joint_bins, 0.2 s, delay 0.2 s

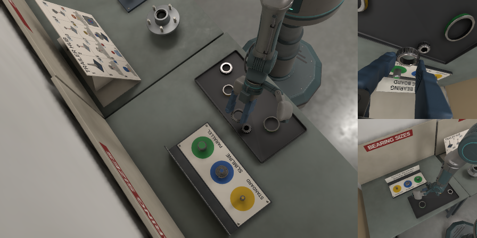R joints -15 55 116 0 -24 19, 606 150 83, 53 14 -84, 3 98 18, 49. Torso joints 409. Camera 930 335 1254, -15 -29 -94, -63 76 -14

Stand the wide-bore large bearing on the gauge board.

134 134 102 123 148 131 101 128
